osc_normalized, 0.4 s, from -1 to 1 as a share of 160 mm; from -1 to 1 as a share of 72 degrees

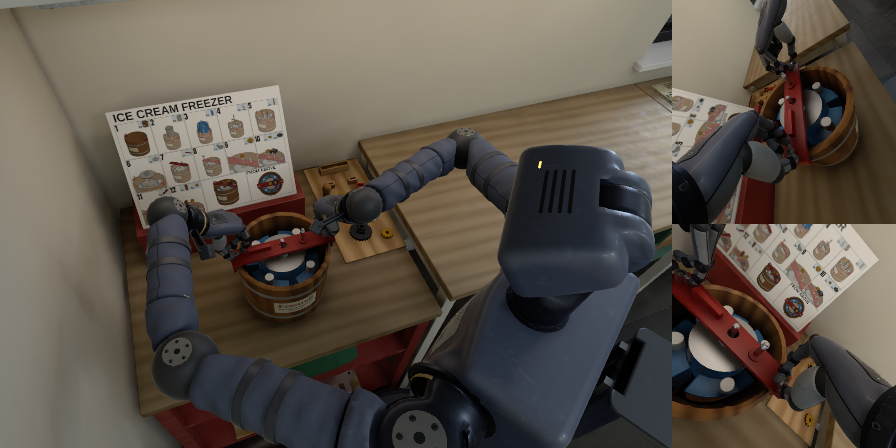R 498 -115 218, 0 0 -100, 96 -27 0, 5, tips 6 35 122, 20 44 121, 8 68 125, -10 43 56, -22 42 51. L 616 76 222, -1 -1 -100, 15 99 -1, 3, tips 22 -35 123, 21 -69 126, 4 -37 114, -10 -43 56, -22 -42 51. Base. Camera 100 396 1063, 36 -51 -78, -76 -64 6

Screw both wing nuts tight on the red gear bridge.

[-0.004, -0.001, 0.146, 0.000, 0.000, 0.000, 0.08, 0.050, -0.072, 0.017, 0.024, 0.213, 0.017, -0.009, 0.067, -0.001, 0.002, -0.016, 0.055, 0.004, -0.016, 0.044, -0.003, -0.003, 0.155, 0.000, 0.000, 0.000, 0.26, -0.039, 0.078, 0.009, 0.013, -0.034, -0.004, 0.011, -0.185, 0.065, 0.003, 0.010, 0.035, 0.003, 0.012, 0.045, 0.000, 0.000, -0.001]
